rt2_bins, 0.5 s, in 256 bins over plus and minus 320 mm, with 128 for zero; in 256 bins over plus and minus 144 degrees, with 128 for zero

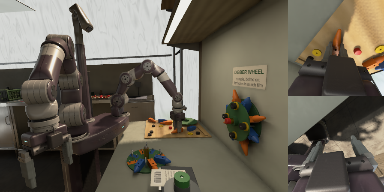R 230 -401 147, 1 0 -100, 0 -100 0, 94. L 439 293 30, -1 0 -100, -84 54 0, 24. Base. Camera 637 -619 403, -43 89 -15, 90 43 -4

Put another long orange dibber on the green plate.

0 128 128 128 128 128 128 0 120 101 148 128 128 127 255 128 128 128
